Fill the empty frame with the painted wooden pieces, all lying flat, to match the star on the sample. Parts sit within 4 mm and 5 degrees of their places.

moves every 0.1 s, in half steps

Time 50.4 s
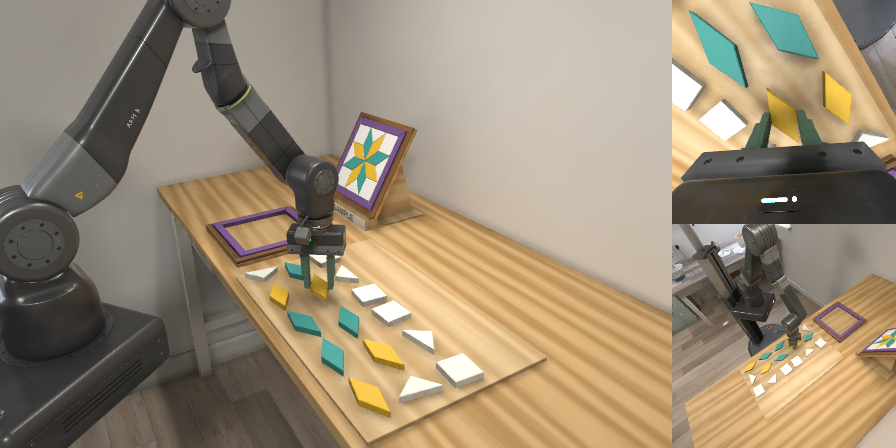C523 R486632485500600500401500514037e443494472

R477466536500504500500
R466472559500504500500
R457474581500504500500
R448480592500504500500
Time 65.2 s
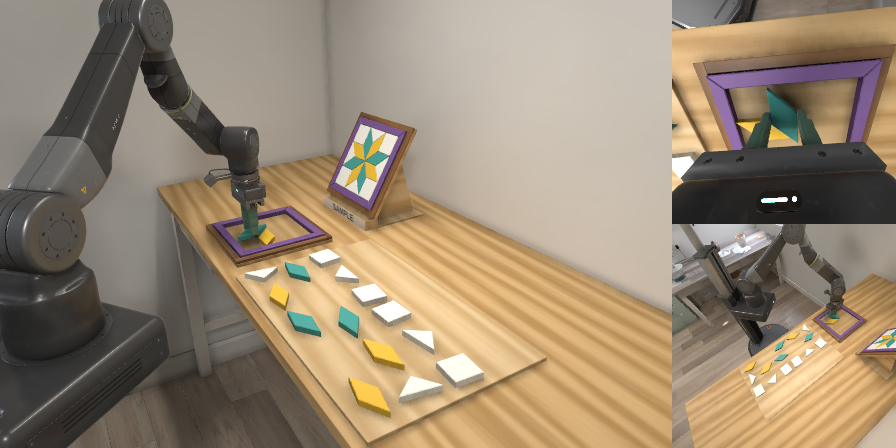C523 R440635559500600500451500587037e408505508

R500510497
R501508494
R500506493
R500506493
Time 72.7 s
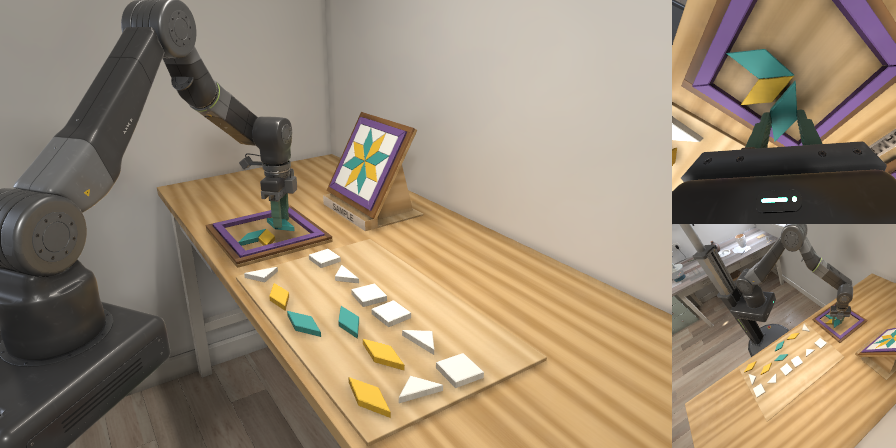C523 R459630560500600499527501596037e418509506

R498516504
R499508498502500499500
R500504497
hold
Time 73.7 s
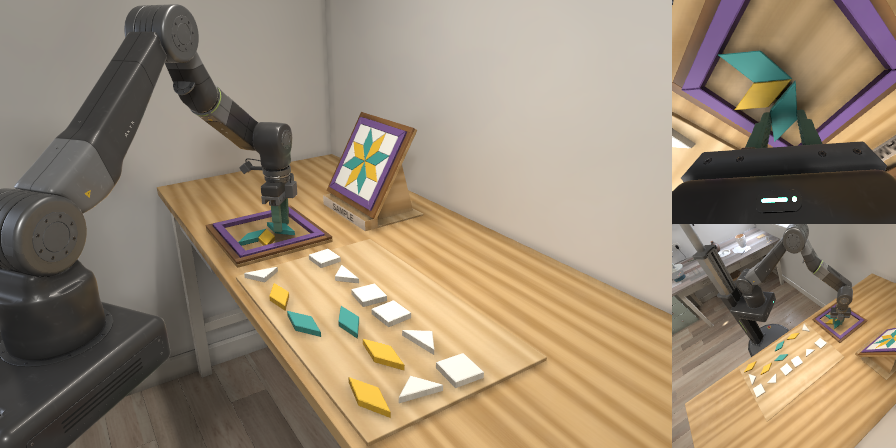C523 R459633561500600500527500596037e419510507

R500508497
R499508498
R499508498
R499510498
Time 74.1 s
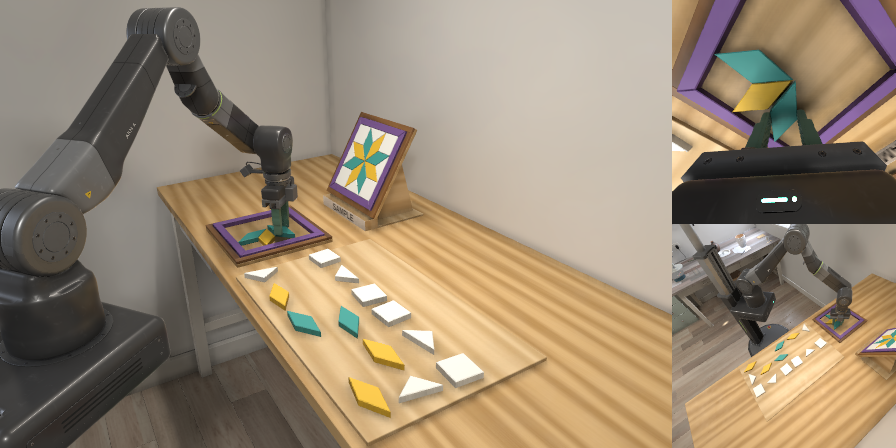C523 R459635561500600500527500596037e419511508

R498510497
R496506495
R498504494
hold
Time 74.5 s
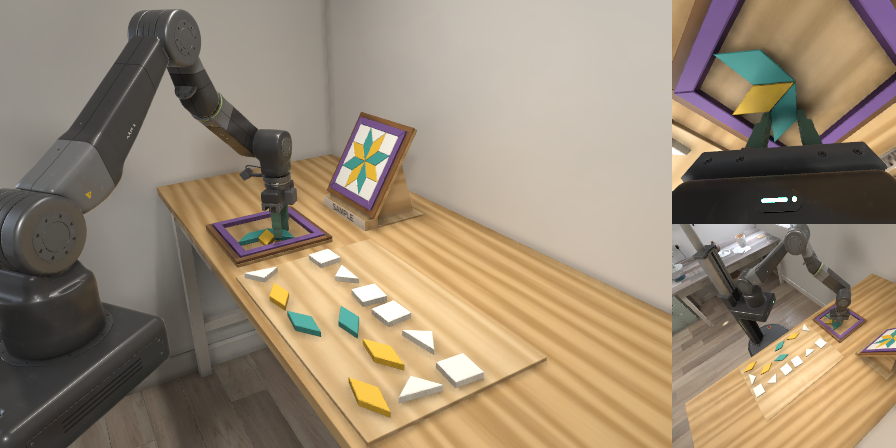C523 R459638560500600500527500596037e419512509

R499500498
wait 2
R500498500500500500510
R500498500500500500509
hold
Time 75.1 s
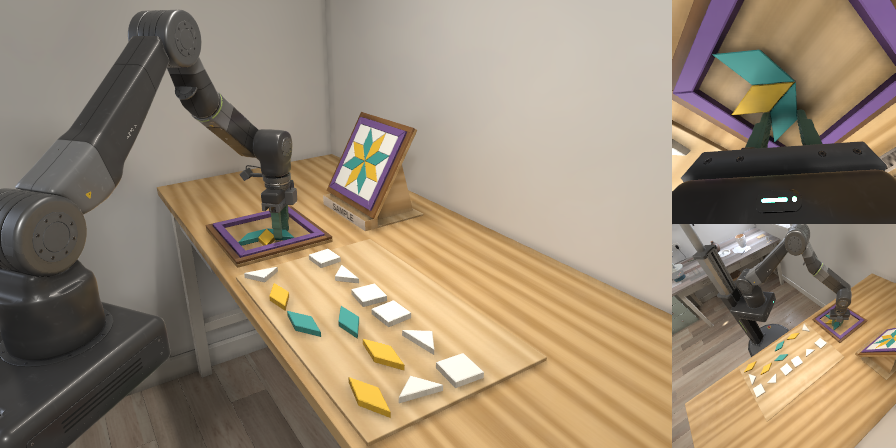C523 R459638560500600500527500596037e419513509

hold
hold
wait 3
R499484498
R501468494500500500508
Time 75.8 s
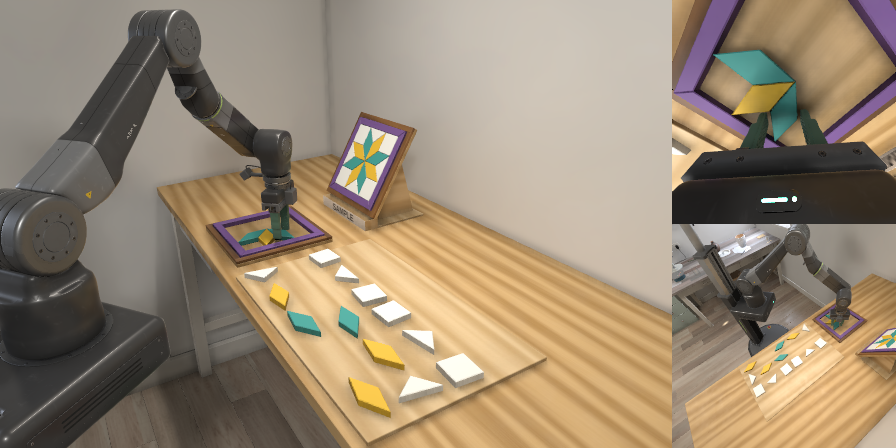C523 R459637560500600500527500596046e419512508

R505460476500504500500
R513460453500512500500
R524462428500518500500
R531466406500520500500
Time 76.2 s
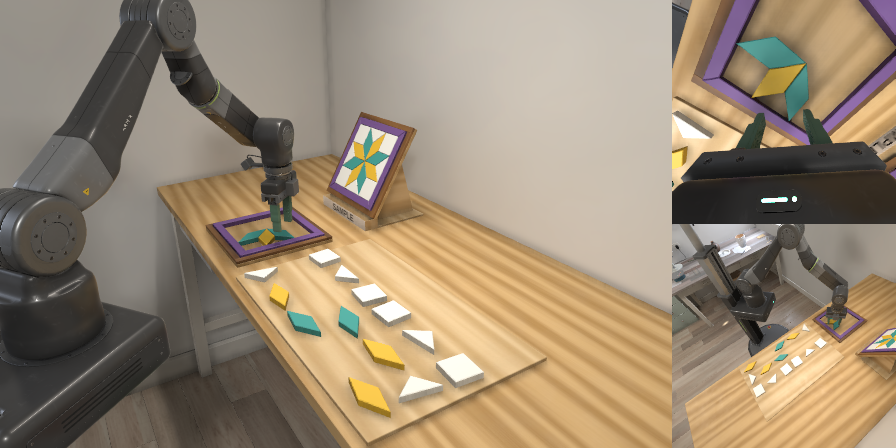C523 R462628551500600500535500594054e420503501

R535470388500522500500
R537476381500522500500
R538484379500522500500
R538492379497522500500
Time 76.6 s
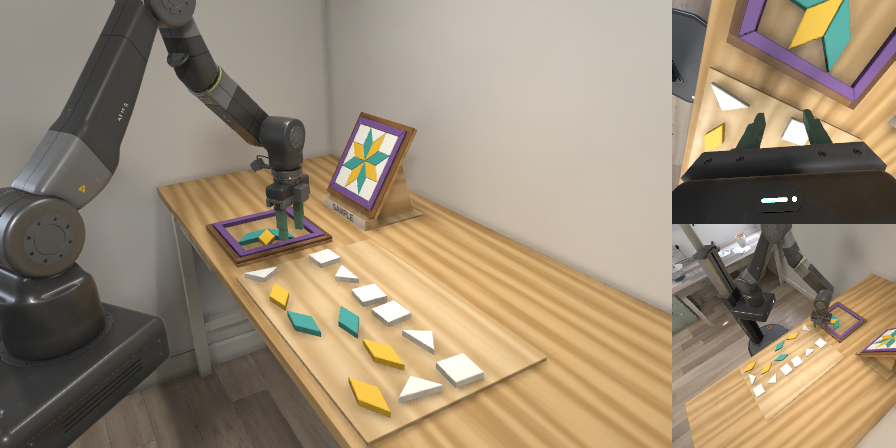C523 R470623526500600501550499587054e425493487

R538496379497522500500
R538498379500524500500
R538498379500524500500
R539498377499522498500
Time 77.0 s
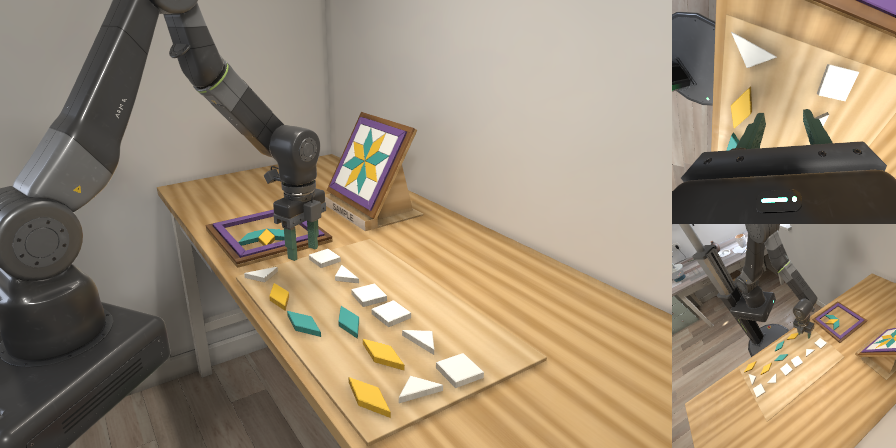C523 R479623499500600501565499576054e432488474

R538500379497522500500
R538498379497522500500
R538498379499522498500
R538498379500522500500
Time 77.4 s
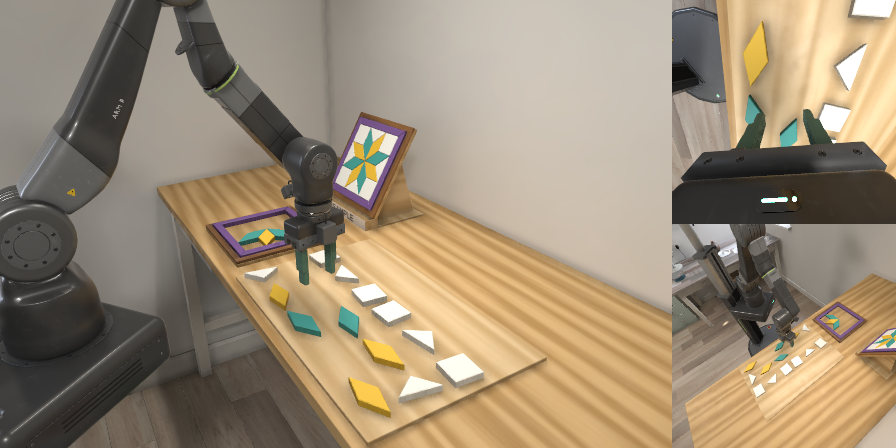C523 R487623472500600500576500565054e439486461

R538500379500522500500
R539500380499522498500
R539500380497522500500
R539502380497522500500
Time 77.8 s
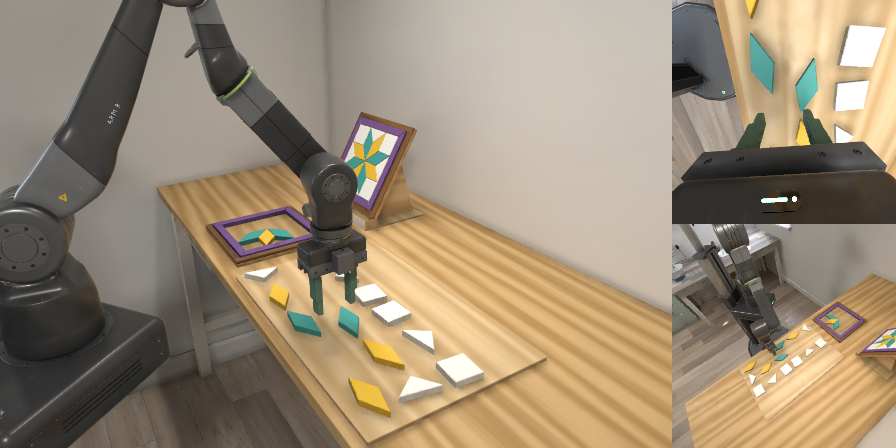C523 R496623446500600501586500550054e446486446

R538508379499522498500
R537514381499522498500
R534520394497522500500
R530524412498522501500
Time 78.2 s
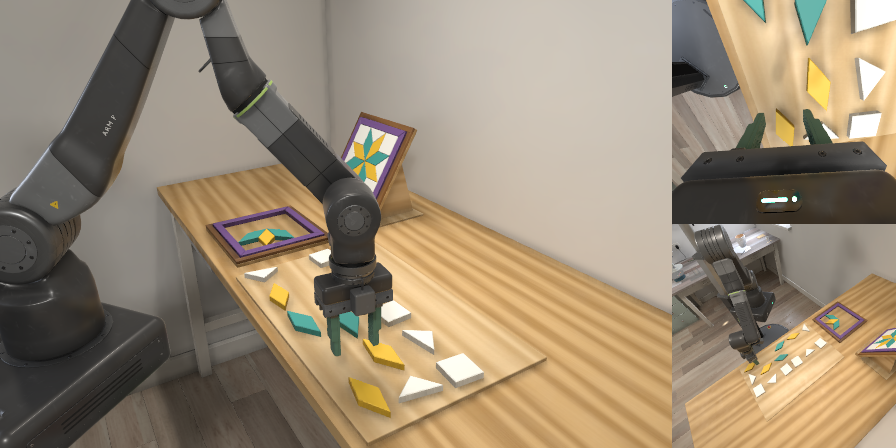C523 R504626420500600500594500535054e454490432

R523526436500518500500
R512528459499512498500
R504524482
R501516494
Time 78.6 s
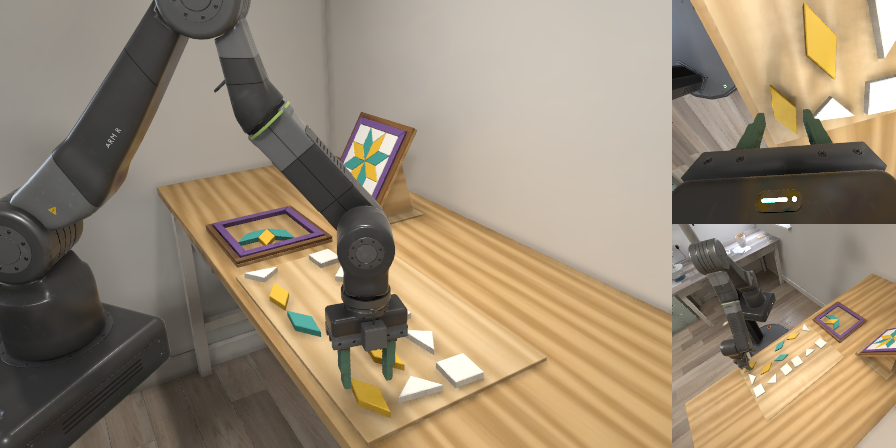C523 R507632410500600500597500526054e460495426

R500510500
R498506501
hold
hold
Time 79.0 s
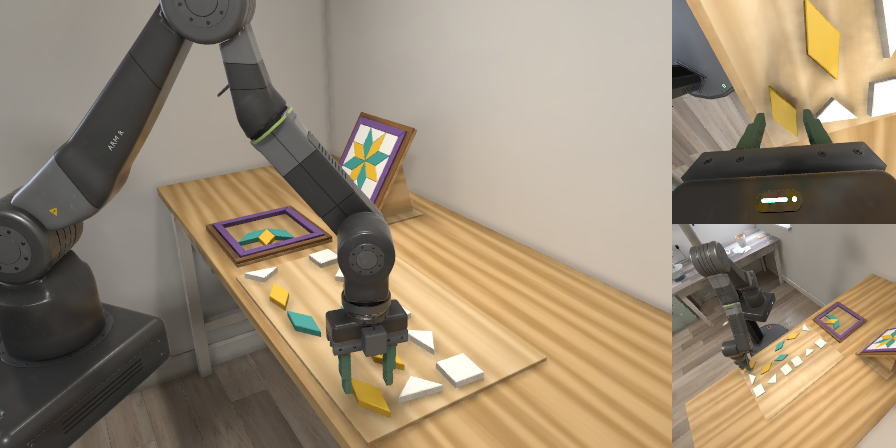C523 R507634410500600500597500526054e461496426

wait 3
R498498501
hold
hold
R498510501500502500500
R501522502
R501520502
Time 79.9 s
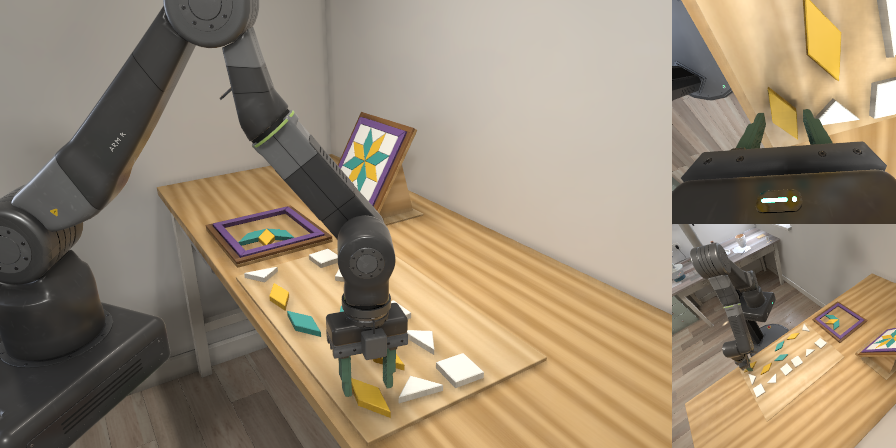C523 R507636410500600500597500525054e462498426

R498512501500500500460
R497504500500500500460
R497500500500500500460
hold
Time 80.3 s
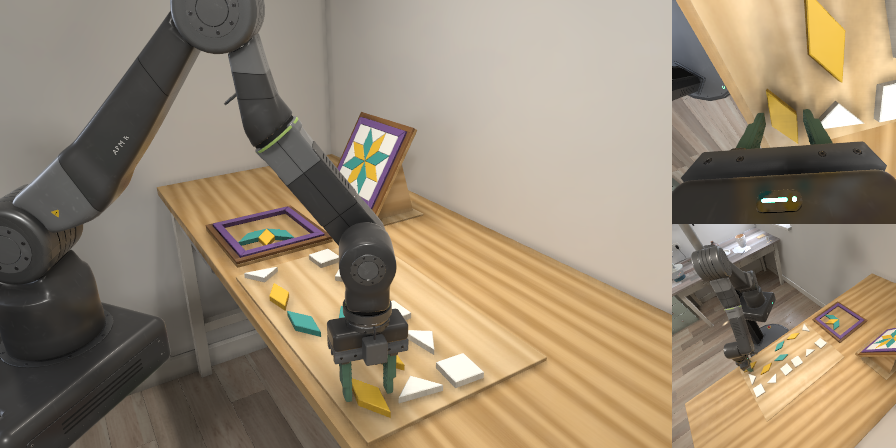C523 R507638410500600500597500525054e464499426

hold
R500498500500500500462
hold
R498498501
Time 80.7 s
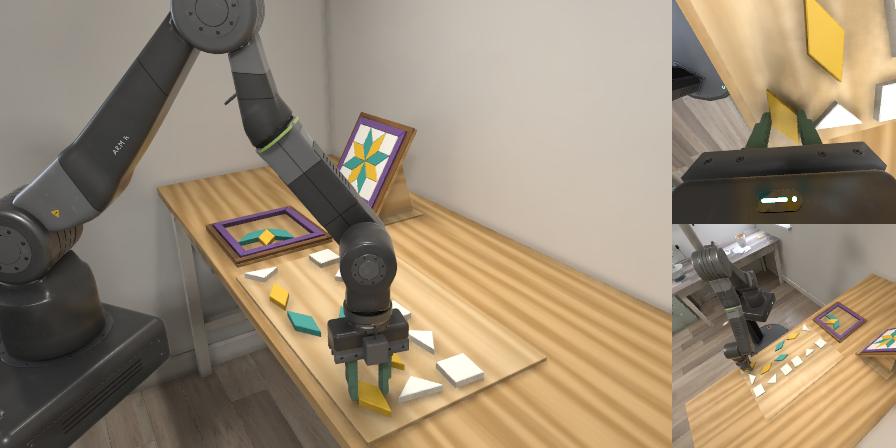C523 R507638410500600500597500525037e464499426

hold
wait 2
R498480501
R497460502
R489458518499494498500
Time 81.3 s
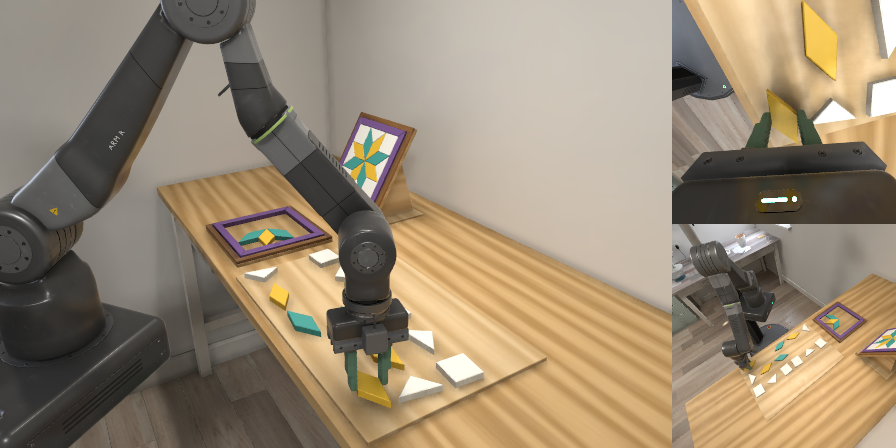C523 R507632411500600500597500526037e461496426

R479466542500490500500
R466472572500484500500
R457474591500480500500
R449480606500480500500
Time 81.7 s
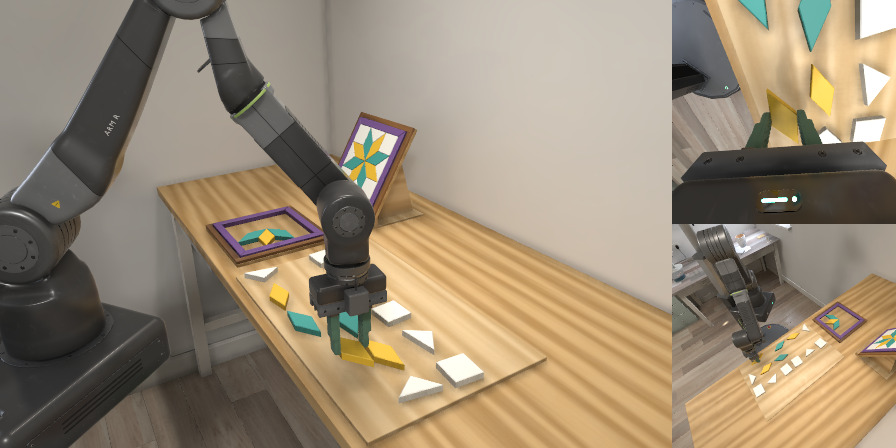C523 R500626428500600500593500538037e453489435

R445486614501480502500
R443494616501478502500
R445498614502478499500
R444498617502480499500
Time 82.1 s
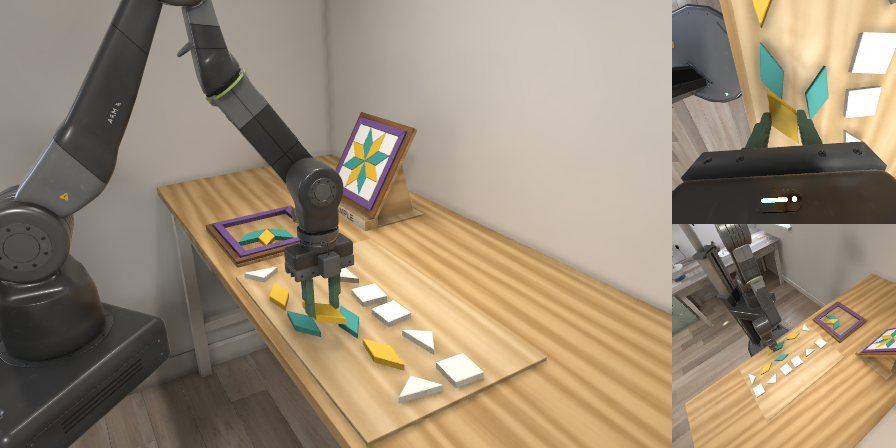C523 R488625453501600499585500552037e444486450

R444498617501480502500
R444500617501480502500
R443500616501480502500
R443498616501478502500
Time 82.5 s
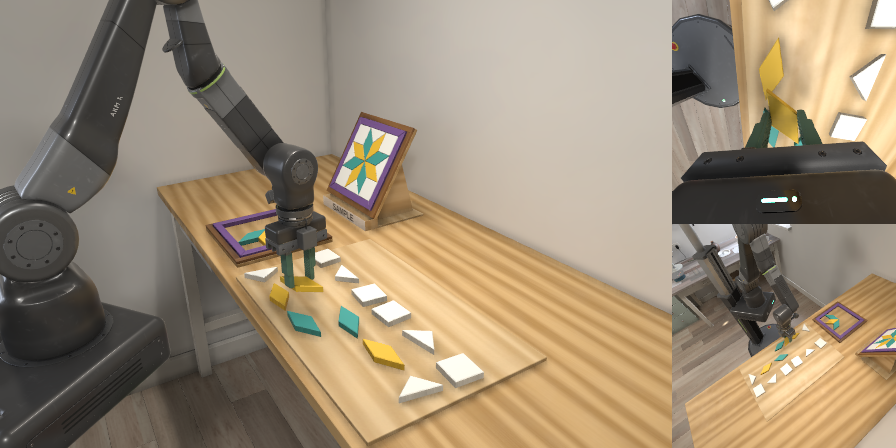C523 R477625476500600499578500563037e435485465

R444498617503478500500
R444500617502480499500
R444500617500480500500
R444500617501478502500
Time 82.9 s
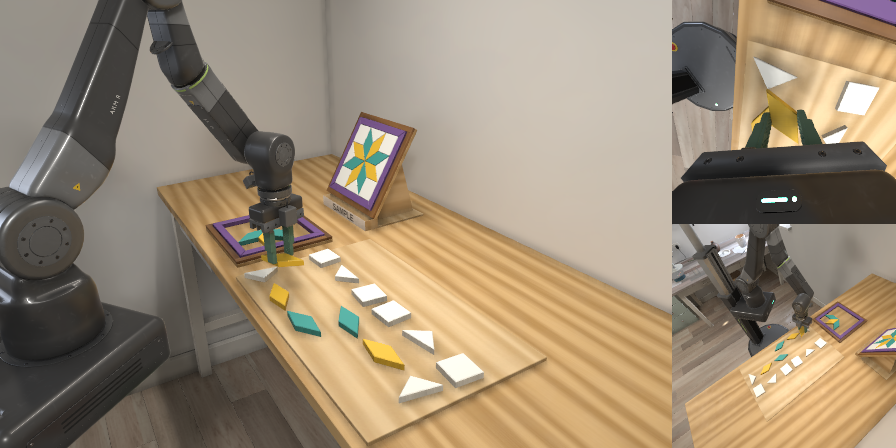C523 R464625505500600499565501576037e425487478

R444500617503478500500
R444498617503480500500
R446498616501480502500
R446500616501478502500
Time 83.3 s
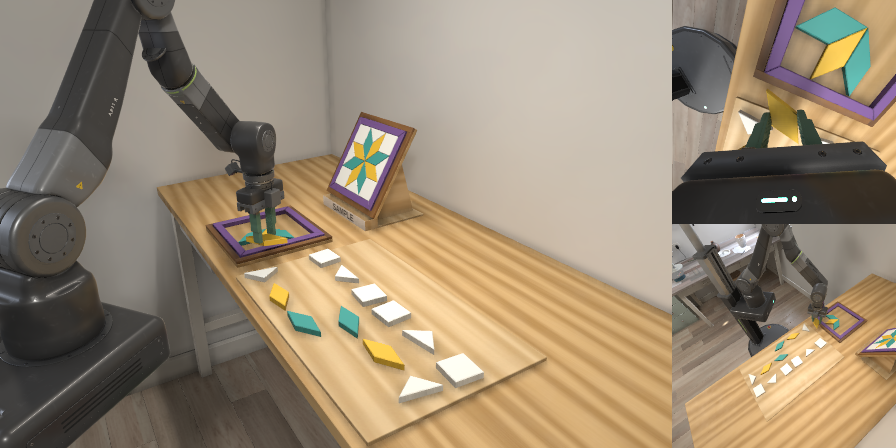C523 R452625531500600499552500586037e416491489

R446502616500478500500
R445502614500480500500
R446506613503480500500
R451512602503480500500
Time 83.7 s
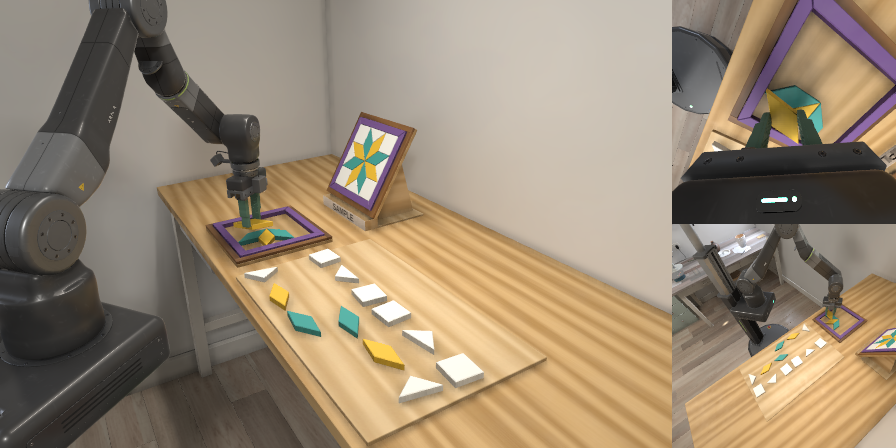C523 R440627556500600500538500593037e408499501

R458516585501480502500
R472518560501484502500
R483520537502488499500
R492518516
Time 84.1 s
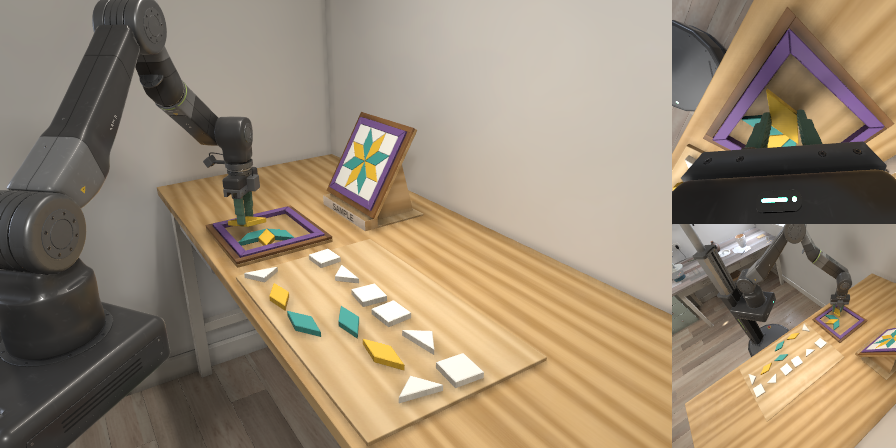C523 R435630568500600500528500596037e404506509

R497516502
R502510499501500502500
hold
R500500497
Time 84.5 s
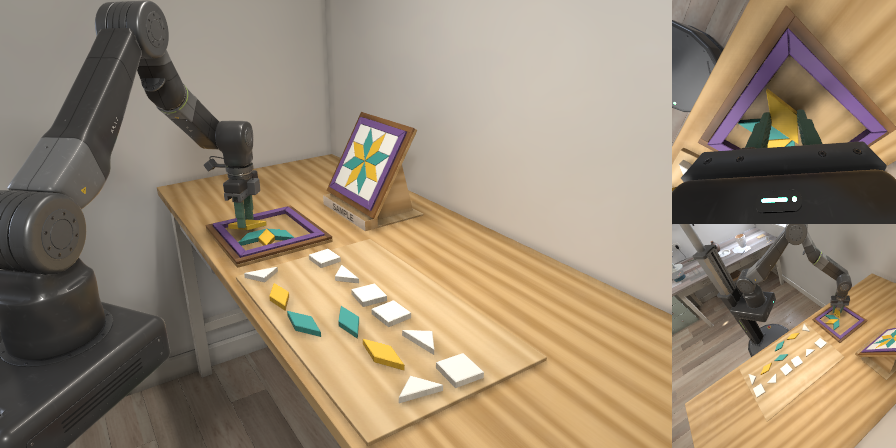C523 R435633568500600500527500596037e404508511

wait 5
R500498497
hold
hold
R500500497
hold
hold
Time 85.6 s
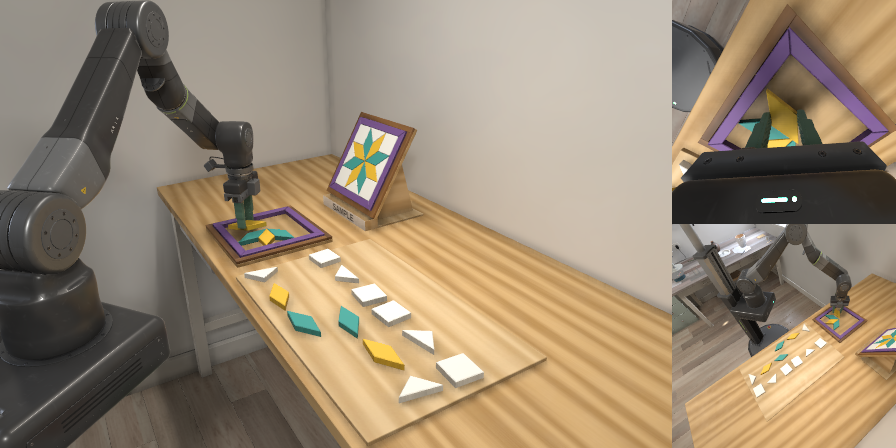C523 R435633568500600500527500596037e404508511

R500500497
R500504497
R499508498
R499510498
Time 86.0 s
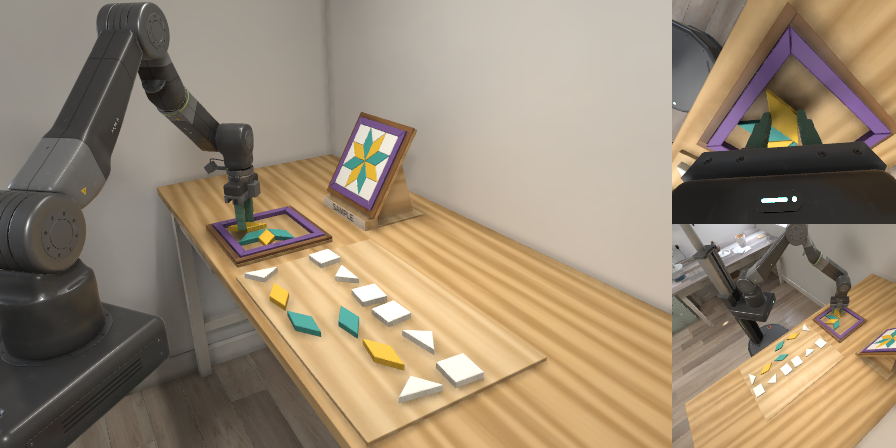C523 R435635568500600500527500596037e404509511

R499508498
R500508497
R500508493
R499508491
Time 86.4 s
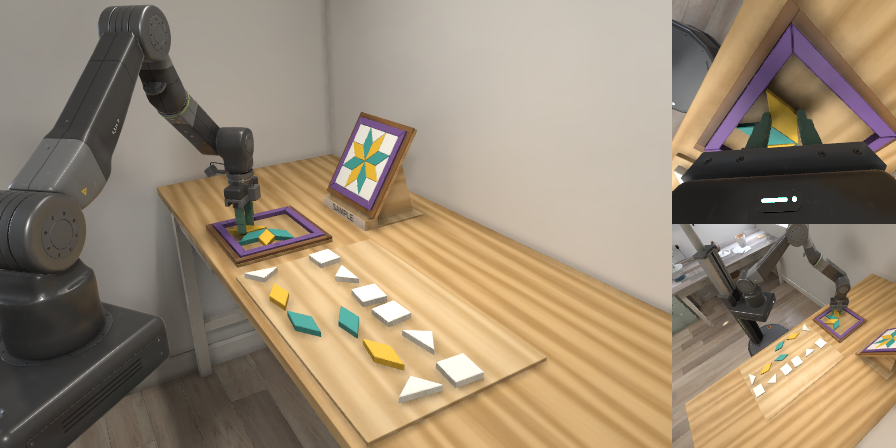C523 R435637567500600500527500596037e405510512

R498504494
R499502498
hold
R500500497
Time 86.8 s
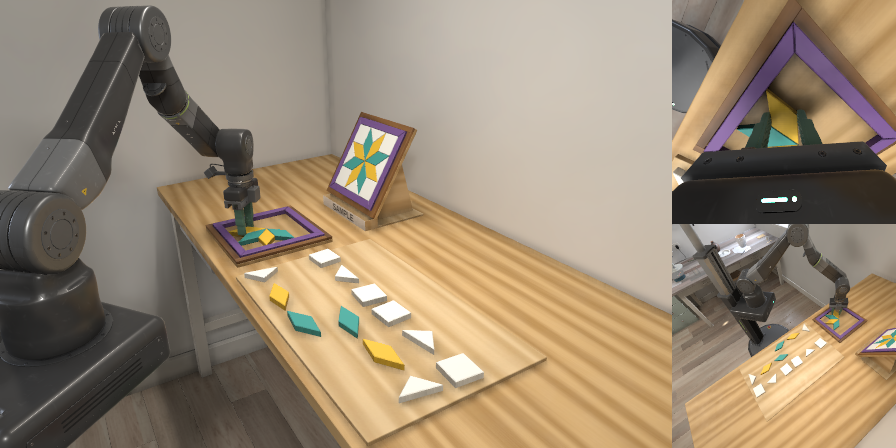C523 R435638567500600500527500596037e405510512

hold
hold
R500500500500500500510
R500500500500500500509
hold
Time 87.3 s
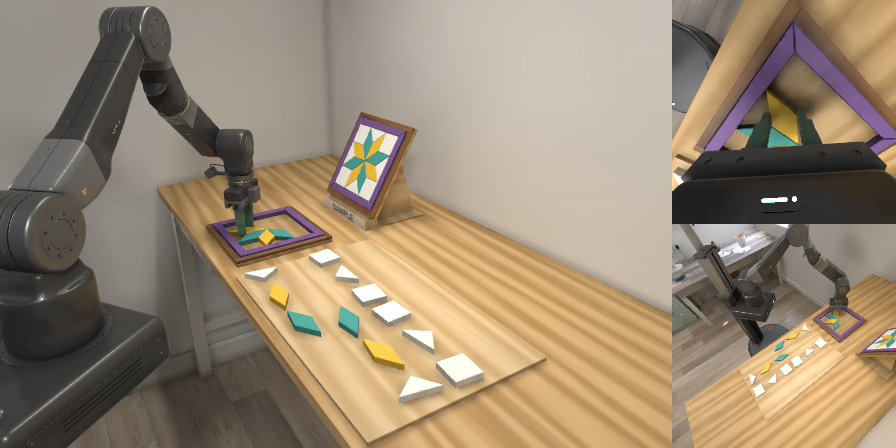C523 R435638567500600500527500596037e405511512

hold
hold
hold
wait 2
R500482497
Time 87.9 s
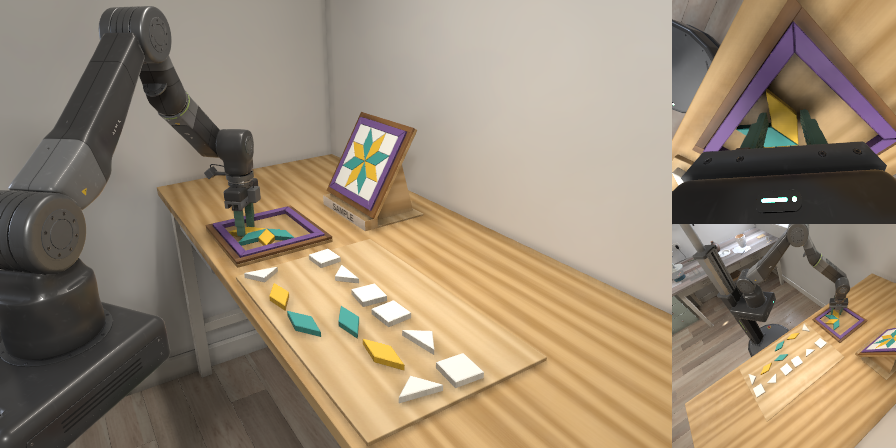C523 R435638567500600500527500596046e405511512

R501466494500500500508
R510458480
R523460461500502500500
R540462436500504500500
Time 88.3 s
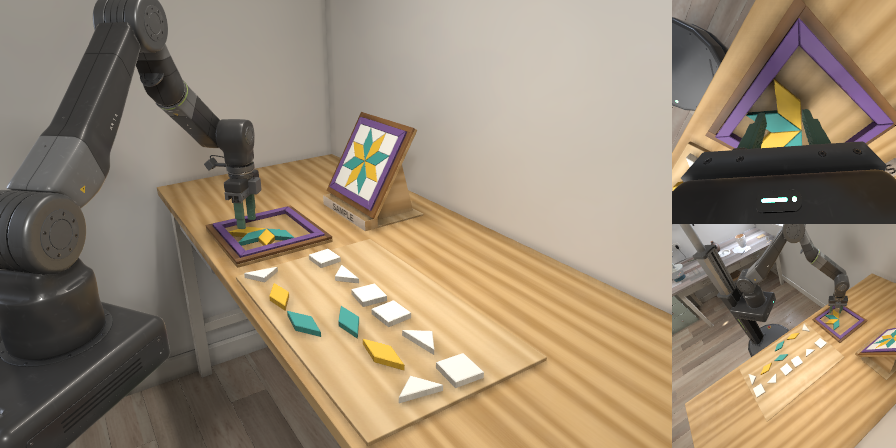C523 R437630563500600500528500596054e406504507

R552466415500504500500
R560470402500504500500
R564476394500504500500
R564484391499504498500
